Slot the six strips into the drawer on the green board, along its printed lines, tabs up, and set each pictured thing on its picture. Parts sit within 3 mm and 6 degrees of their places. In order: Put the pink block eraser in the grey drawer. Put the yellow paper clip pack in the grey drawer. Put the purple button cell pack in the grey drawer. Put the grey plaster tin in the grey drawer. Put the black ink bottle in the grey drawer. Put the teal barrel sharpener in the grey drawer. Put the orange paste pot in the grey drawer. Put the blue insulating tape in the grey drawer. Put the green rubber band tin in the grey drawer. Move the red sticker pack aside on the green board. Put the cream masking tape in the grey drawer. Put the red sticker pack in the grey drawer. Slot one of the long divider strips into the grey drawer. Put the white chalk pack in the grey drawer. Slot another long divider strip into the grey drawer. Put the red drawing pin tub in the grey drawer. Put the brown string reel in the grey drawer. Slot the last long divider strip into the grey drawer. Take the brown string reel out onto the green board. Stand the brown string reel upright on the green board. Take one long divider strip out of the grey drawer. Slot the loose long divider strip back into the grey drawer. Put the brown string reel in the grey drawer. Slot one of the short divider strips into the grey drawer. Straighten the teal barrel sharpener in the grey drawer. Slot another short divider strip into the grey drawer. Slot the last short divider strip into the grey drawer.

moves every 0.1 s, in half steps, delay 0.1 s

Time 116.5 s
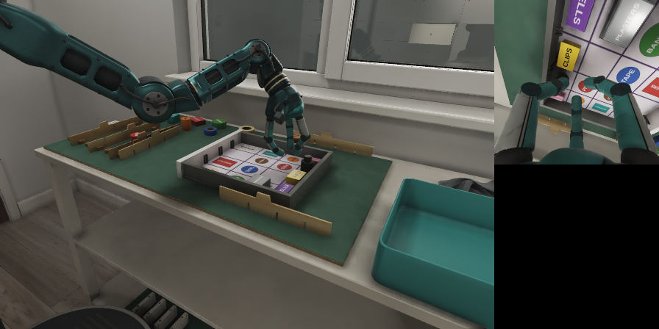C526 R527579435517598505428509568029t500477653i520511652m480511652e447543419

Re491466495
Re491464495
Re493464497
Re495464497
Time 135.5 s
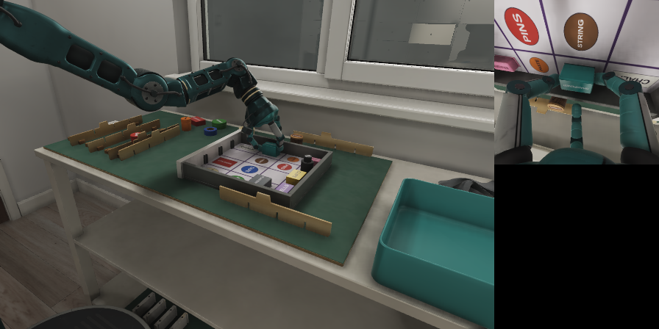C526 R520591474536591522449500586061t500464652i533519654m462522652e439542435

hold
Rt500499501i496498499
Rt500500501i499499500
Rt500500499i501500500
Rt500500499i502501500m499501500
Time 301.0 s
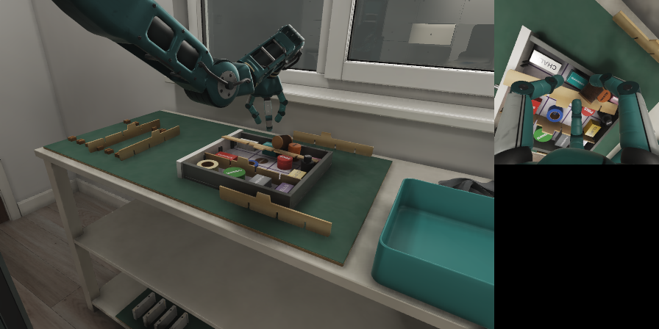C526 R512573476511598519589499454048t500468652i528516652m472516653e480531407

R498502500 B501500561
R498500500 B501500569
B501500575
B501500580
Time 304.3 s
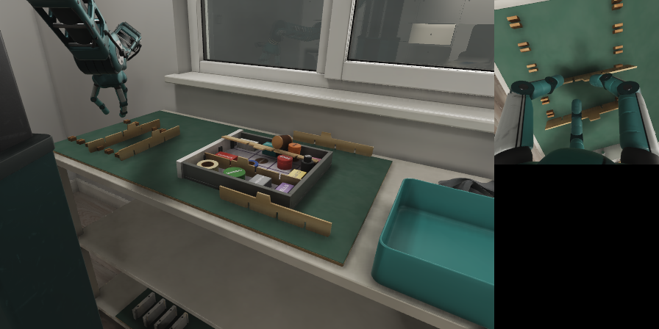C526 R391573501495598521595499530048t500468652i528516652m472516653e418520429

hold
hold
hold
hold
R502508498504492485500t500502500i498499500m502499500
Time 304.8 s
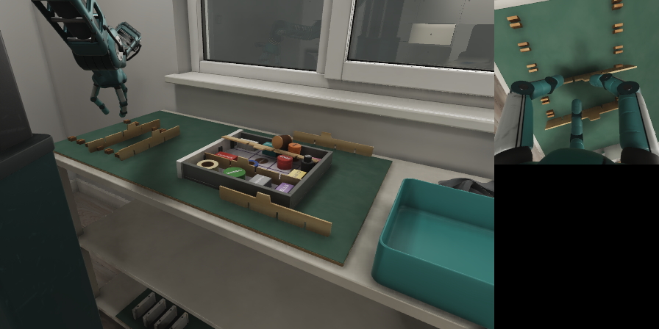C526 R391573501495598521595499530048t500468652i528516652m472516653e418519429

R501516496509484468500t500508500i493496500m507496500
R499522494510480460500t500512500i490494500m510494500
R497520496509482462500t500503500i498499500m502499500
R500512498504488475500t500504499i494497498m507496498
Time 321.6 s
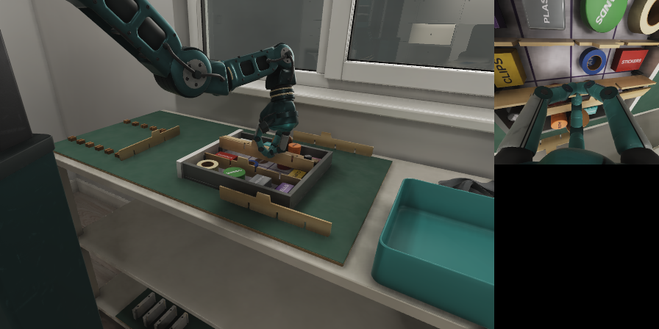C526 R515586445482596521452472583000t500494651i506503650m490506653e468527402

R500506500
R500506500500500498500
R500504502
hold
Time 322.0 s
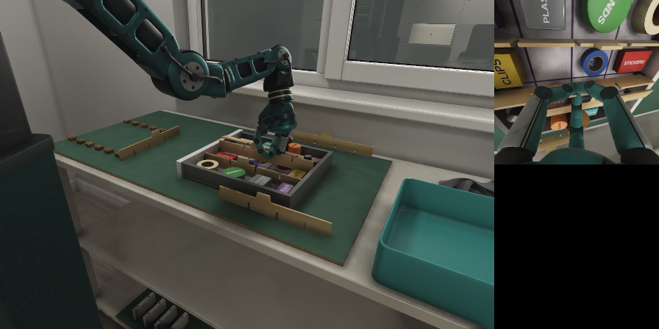C526 R515588445483596522452473583000t500494651i506503650m490506653e467527402

hold
R500502500
R500504500
R500508500502500500500
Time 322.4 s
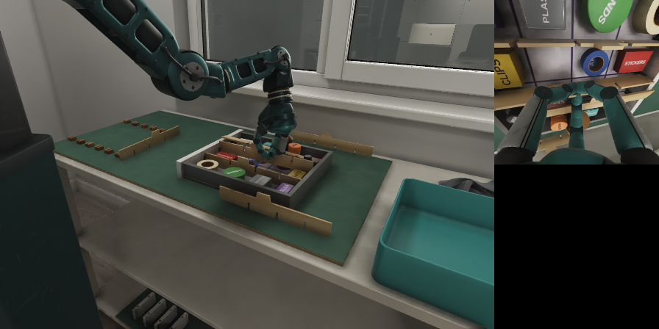C526 R515588445483596522452473583000t500494651i506503650m490506653e467527402

R500512500504500499500
R500512500
R500512502
R502512502502500500500
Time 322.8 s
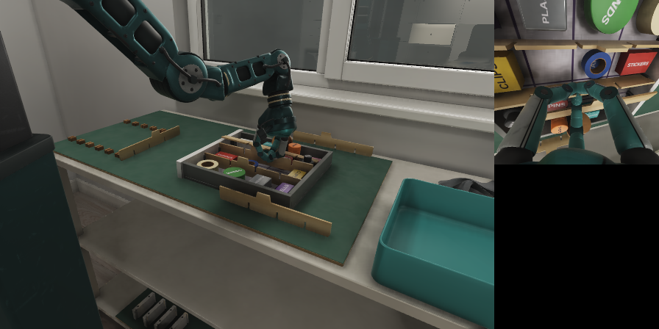C526 R515590444484596523452472583000t500494651i506503650m490506653e467528401

R502512502
R500510500
R500506502
hold
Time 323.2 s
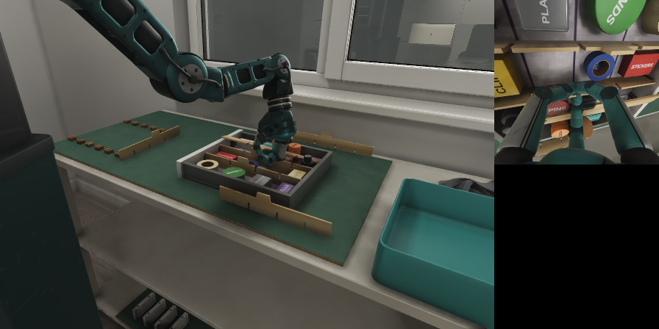C526 R515592444484596524452471583000t500494651i506503650m490506653e467528401

hold
Rt500518489i478487483m528484479
Rt500511493i485491489m521488485
Rt500499498i498499497m507496494
Rt500490501i508504502m497502499
Rt500489502i509505502m495503500
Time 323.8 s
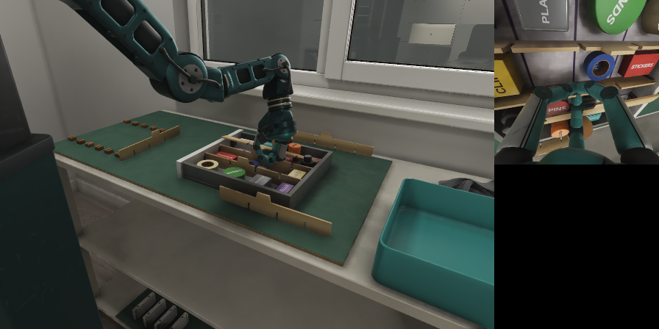C526 R515592445484596524452471583001t500492650i506504650m490506652e467528401

Rt500490503i508505503
Rt500495501
Rt500499500
Rt500501500
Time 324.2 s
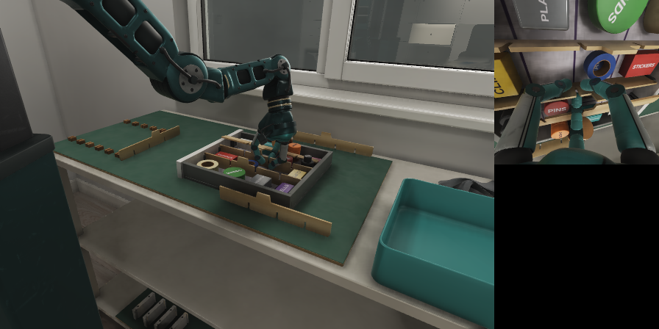C526 R515592445484596524452471583018t500481653i515508653m485508653e467528401

R500496500t500502500
R500492500
R500480500
R500468498
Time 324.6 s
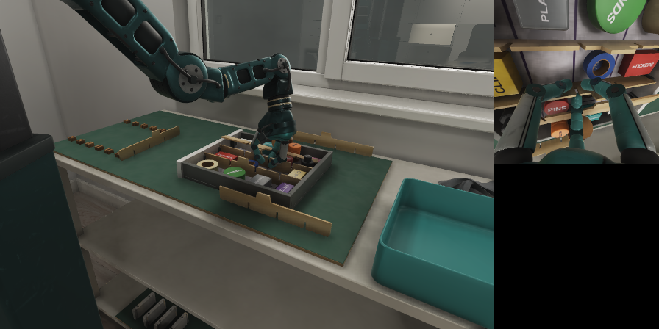C526 R515591445484596524452471583018t500483653i515509653m485509653e467528401

R500454498
R498448500
R500456500m501500500
R500472500
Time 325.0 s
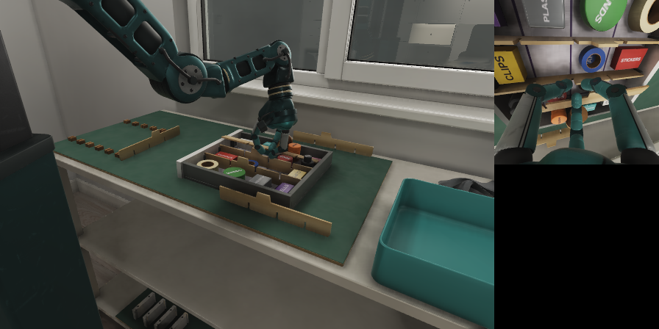C526 R515582445484596524452471583018t500483653i515509653m485509653e467528401

R500486500
hold
hold
hold
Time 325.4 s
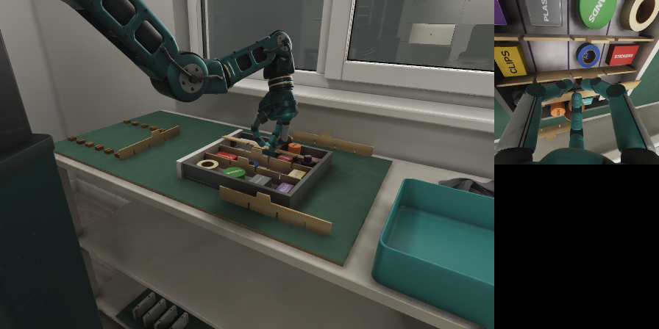C526 R515579445484596524452471583017t500483653i515509653m486508653e467528402

R505498509499504494500t500495500i504502500m496503500
R511494523496510486500t500489500i509505500m491505500
R521478547492520473500t500485500i513507500m486508500
R530462568490528459500t500485500i513508500m486508500
R534452580493532451500
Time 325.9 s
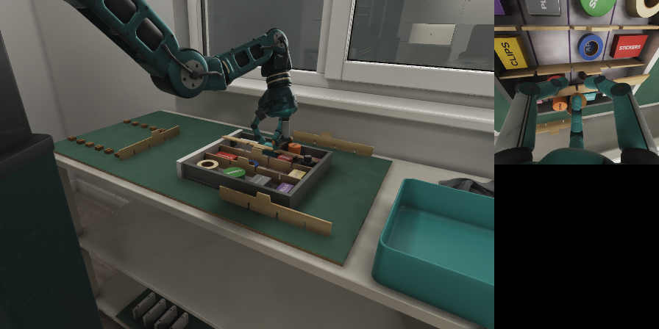C526 R519576451499598522457480588041t500471653i525514653m476514653e466524409

R532456578497530452500
R525470559499524464500
R516486536501514478500
R508496515500506490500
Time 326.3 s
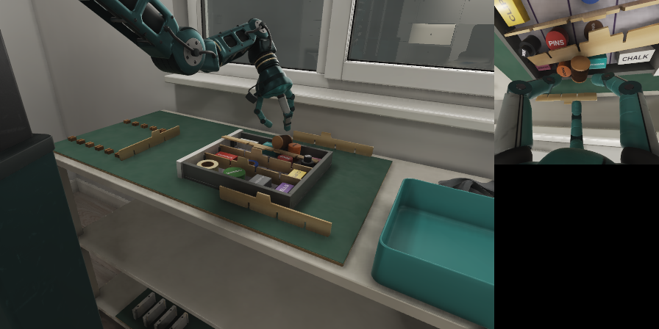C526 R526569465531594516471494595056t500464653i531518653m468518653e464516419

R503498506501502496500
hold
hold
hold
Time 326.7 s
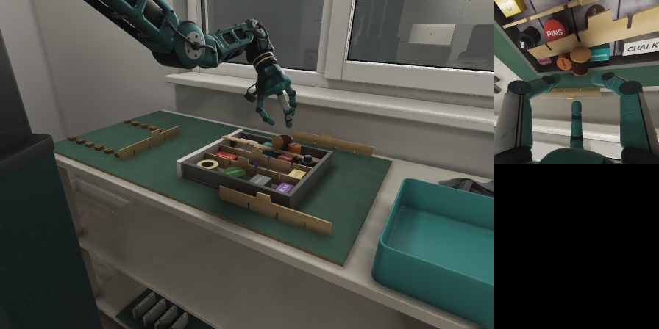C526 R526568466534593516472494596056t500464653i531518653m468518653e464516420

hold
R500508500
R500516500500498502500
R500530502498496502500
R502540502498494502500
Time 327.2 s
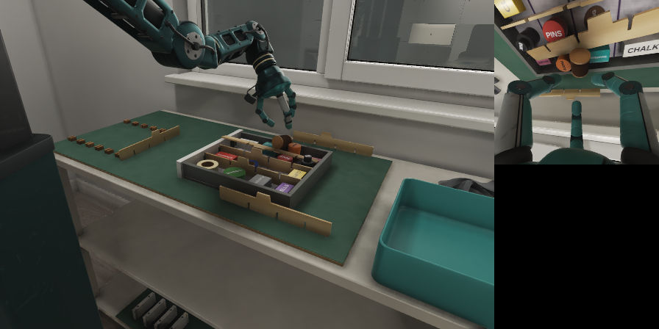C526 R526571466533593516471494596056t500463653i531518653m468518653e464515420

R500544502
R500542500
R500536500
R500528500
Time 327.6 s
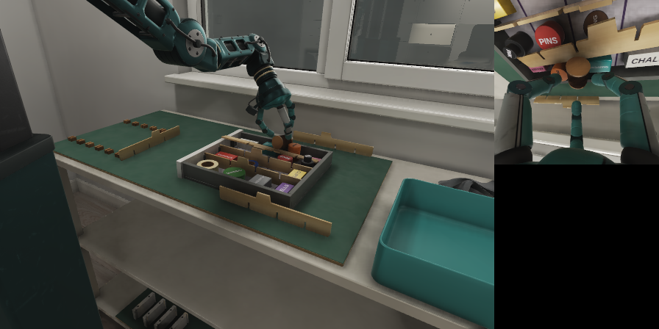C526 R526580466532593516469494595056t500463653i531518653m468518653e465514421

R500518500
R500510500
R500504500
hold
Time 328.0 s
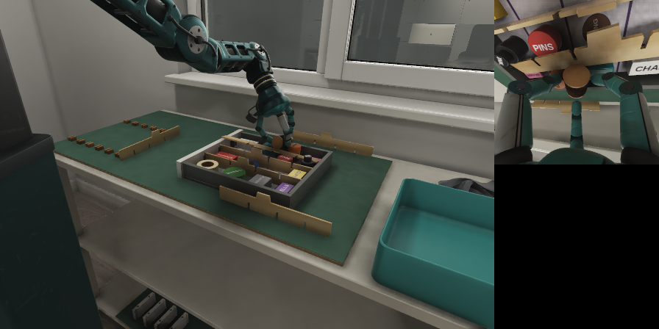C526 R526583466532593516469494595056t500463653i531518653m468518653e465513421

hold
Rt500505500i495497501
hold
Ri495497501
Ri494496500
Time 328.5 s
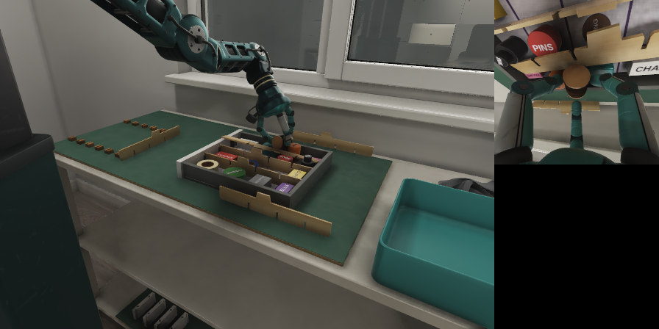C526 R526583466532593516469494595050t500468653i527516654m468518653e465513421

Rt500501500i493496499
Rt500502499i492495498
Rt500504499
Rt500505498
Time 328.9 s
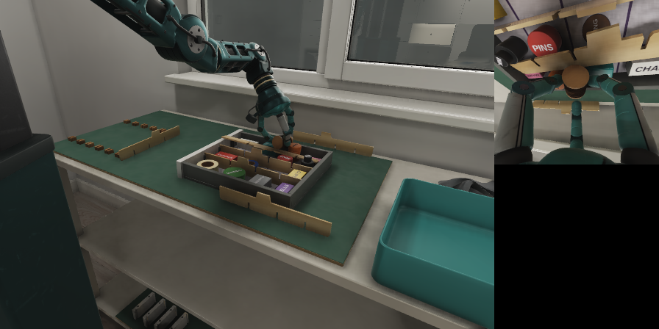C526 R526583466532593516469494595048t500467653i524514654m468518653e465513421

Rt500506498
Rt500507498
Rt500508498
hold
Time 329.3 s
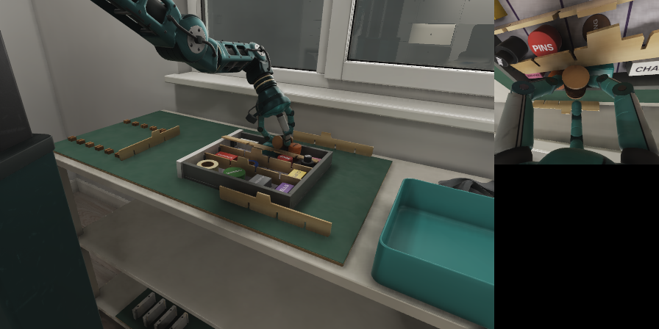C526 R526583466532593516469494595048t500469652i525514654m468518653e465513421

hold
R500496502
R500488502
R500470502
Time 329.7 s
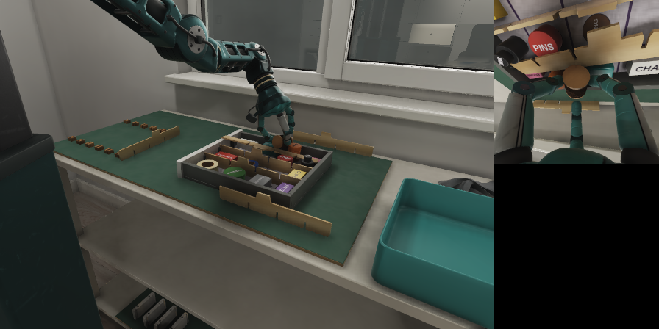C526 R527582467532593516469494595048t500470652i525515654m468518653e465513421

R498454500500502498500
R494436501502506502500
R489430506507514505500
R481452523520530511500
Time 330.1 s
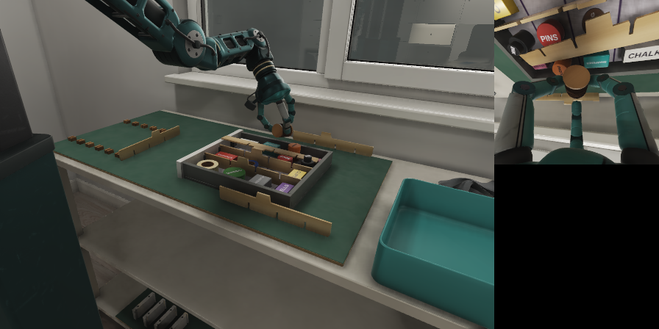C526 R525570467532593517474492596048t500470652i525515654m468518653e464515420

R472484543533546515500
R465502548537556521500
R458506547536558525500
R456504543535558529500
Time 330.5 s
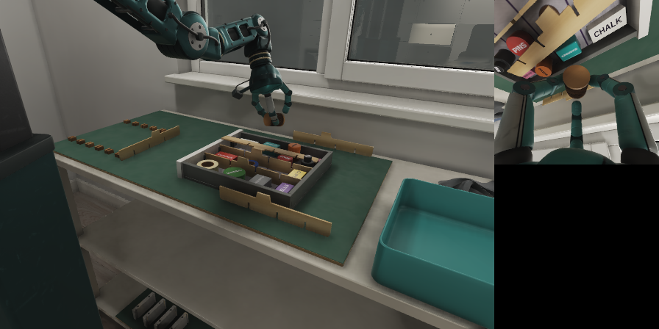C526 R517569478527592529517465592048t500470652i525515654m468518653e466511422

R453506539531558534500
R453506535528558538500
R450508532524556541500
R446508528520556541500
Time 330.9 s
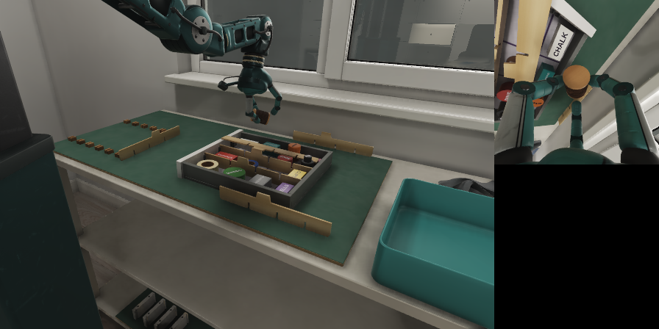C526 R508570484519591536556460573048t500470652i525515654m468518653e468509423

R443508525515556544500
R442506519511556547500
R442506515505556548500
R438506507499556547500
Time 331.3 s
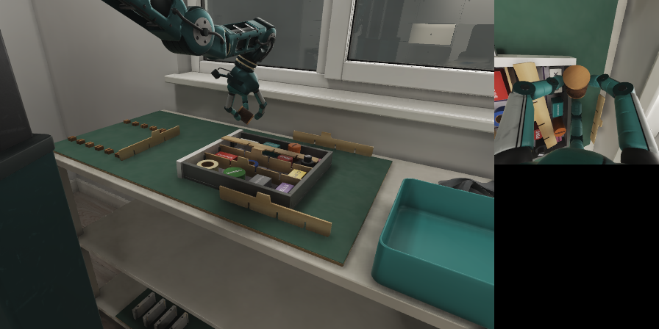C526 R494571489503593537592482536048t500470652i525515654m468518653e469510421

R438504503493556548500
R437504499487556546500
R437502495481554545500
R436502489476552542500
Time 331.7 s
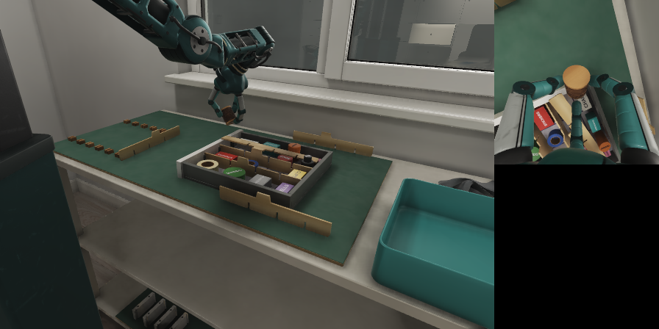C526 R481572488486595529599515497048t500470652i525515654m468518653e467514419

R437502483472552541500
R438502479465552538500
R440502475461550534500
R441502472456550531500
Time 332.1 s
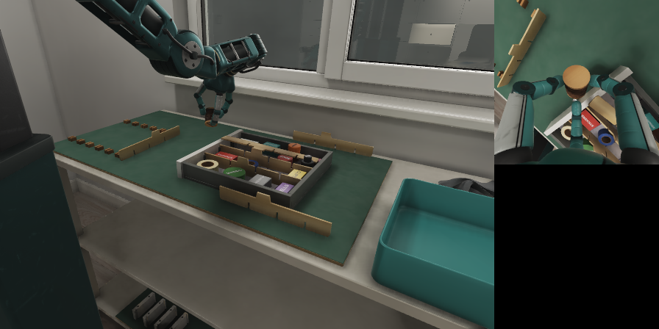C526 R470572484472595515587532462048t500470652i526515654m468518653e462521415

R443504470452548527500
R443504468447546524500
R444504464446544520500
R446504462444542515500
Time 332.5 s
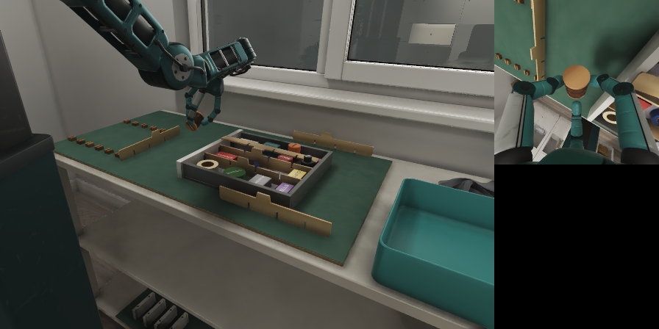C526 R456573475456589490560521423048t500470652i526515654m468518653e457526412

R449506457441540511500
R453512456438536507500
R457518458440532503500
R468520473456524501500
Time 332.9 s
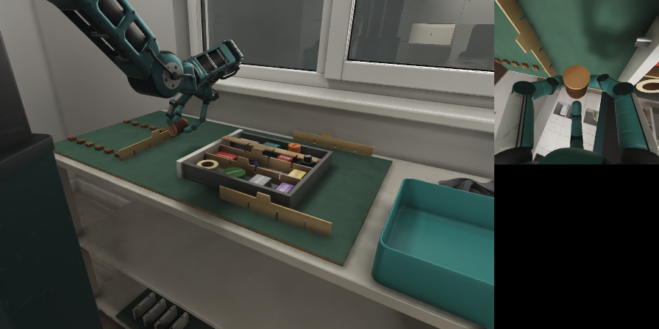C526 R447576466447578466539487409048t500470652i526515654m468518653e452529412

R482520487475514498500
R493514495491506497500
R498506498498502498500
hold
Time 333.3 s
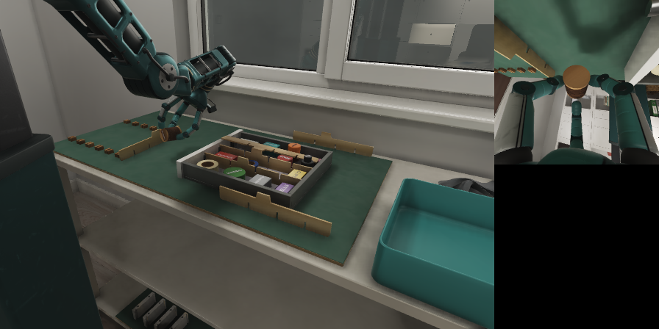C526 R445578465446576464534480408048t500470652i526515654m468518653e451530412

hold
R500506500
R500514500
R498528502500500502500
R499538504
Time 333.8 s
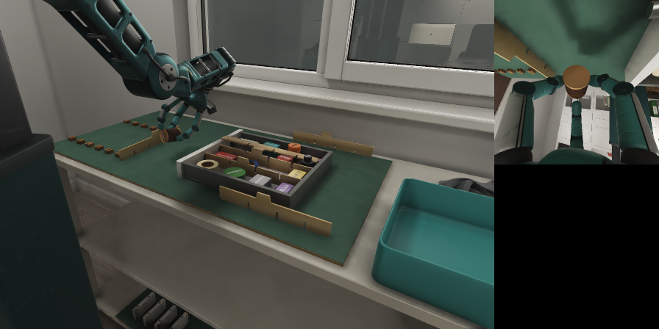C526 R445581465446576464534480408048t500470652i526515654m468518653e451530412

R500544502
R500542500
R500536500
R500528500
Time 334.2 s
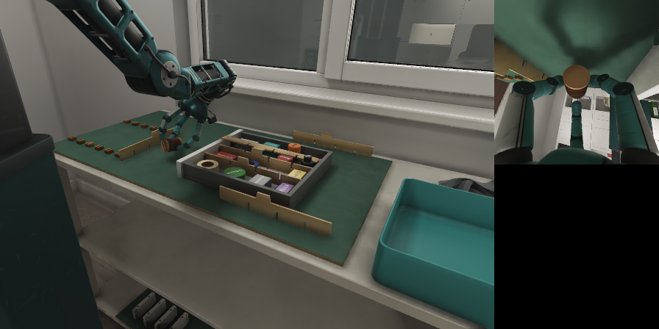C526 R445588465446576463534480408048t500470652i526515654m468518653e452528413

R500518500
R500510500
hold
R500502500
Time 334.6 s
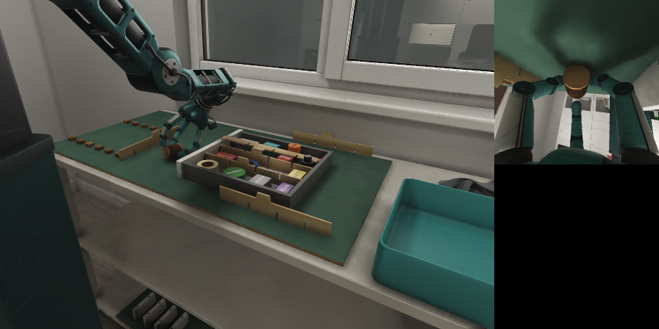C526 R445592465446576464534481408047t500470652i526515654m468518653e452528414

hold
hold
Rt500499500i495497498
Ri498499499
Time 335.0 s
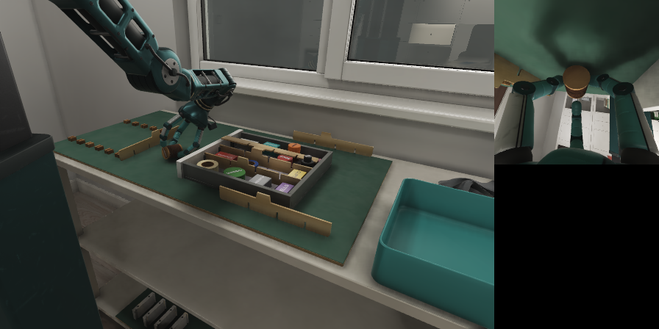C526 R445592465446576464534481408047t500470652i525515654m468518653e452528414

Ri501500500
Rt500501500i502501501m499501500
Rt500499500i503502500m498501500
Rt500498500i503502500m497502500
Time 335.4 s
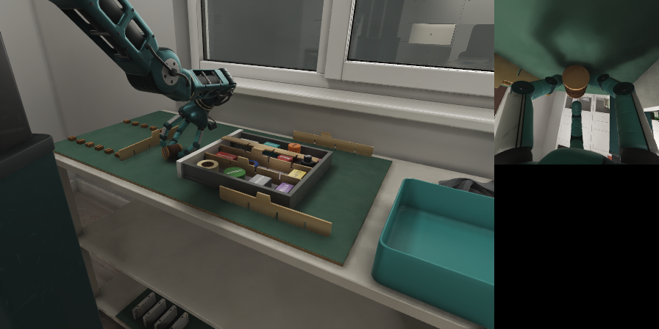C526 R445592465446576464534481408050t500468653i526515655m468519653e452528414

Rt500494500i506504499m495503500
Rt500494500i509505499m495503500
Ri506504499m497501500
Ri503502499m501500500
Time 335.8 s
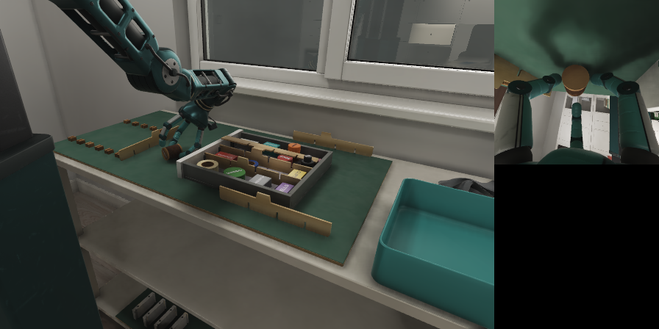C526 R445592465446576464534481408063t500462653i533519654m463521653e452528414

Rm503499500
hold
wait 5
R500496500i499500500
R500490500
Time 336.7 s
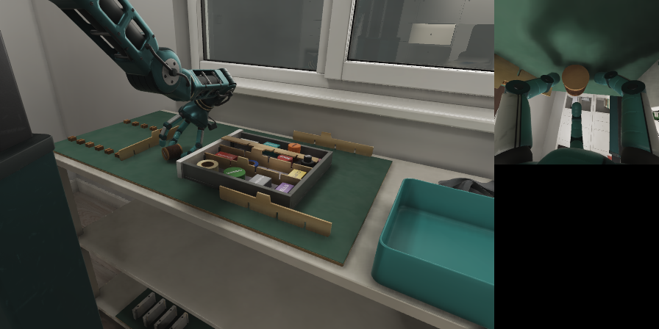C526 R445592465446576464534481408063t500461653i535520653m465520653e452528414

R500482500
R500476500498500500500
R500464500
R500454502
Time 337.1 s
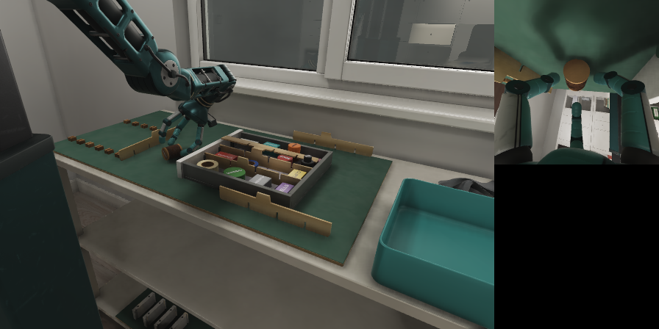C526 R445588465446576463534480408063t500461653i534520653m465520653e451529413

R500450500
R500452500
R500464500
R500476500
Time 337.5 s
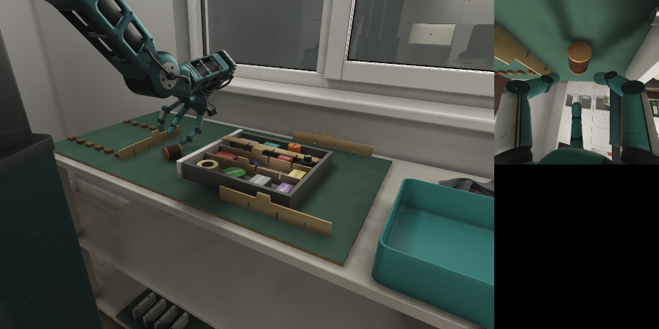C526 R445578466446576463534480408063t500461653i534520653m465520653e451529412

hold
hold
hold
R498500500505498495500t500502499i498499499m502499499
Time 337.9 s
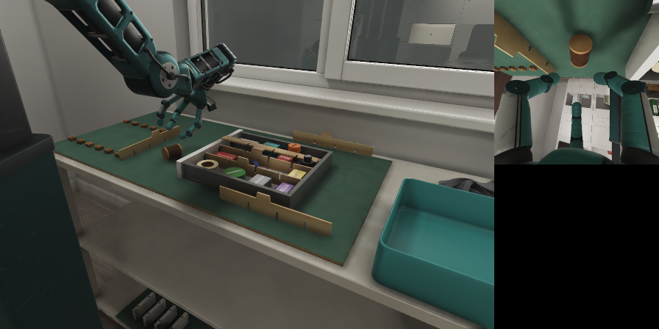C526 R445576466446576463534480408063t500461653i534520653m465520653e451529412

R498498500513494490500t500506499i493496498m507496498
R495498497525488480500t500502500i498499500m502499500
R495496497536482470500t500503499i496497499m504498499
R491498495545474461500t500499501i501501501m499500501
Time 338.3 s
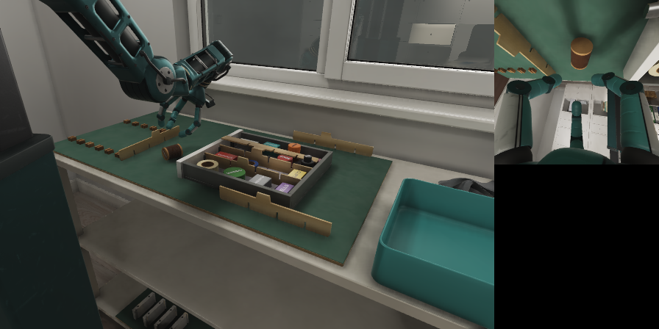C526 R445576466459587473539490409054t500464652i531518652m469518652e446535407

R491498495550470454500
R491500493549466450500t500499501
R491500493547464446500
R489502496544464441500
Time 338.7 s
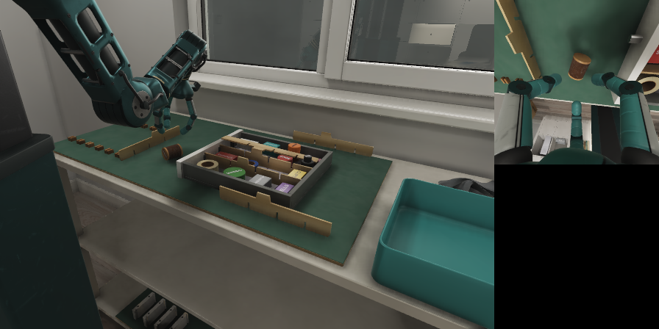C526 R444576465490599497556503417056t500464653i531518653m468518653e436543393

R491502495541464437500
R491502495537464436500
R491502495535466434500
R491504495532468430500
